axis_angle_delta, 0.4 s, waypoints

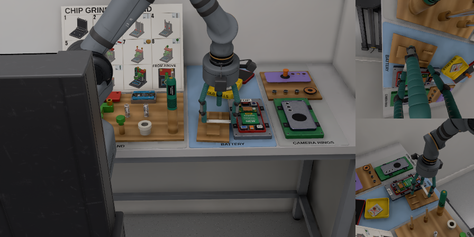R 363 -374 855, 17 -1 -99, 56 82 9, 84. Base. Camera -729 -266 1568, 83 1 -55, 0 -100 -2

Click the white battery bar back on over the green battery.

position: 4.8 -7.0 1.0; rotation: 0.03 0.00 1.00 3.7; gripper: 8.0
base: 0.0 0.0 0.0
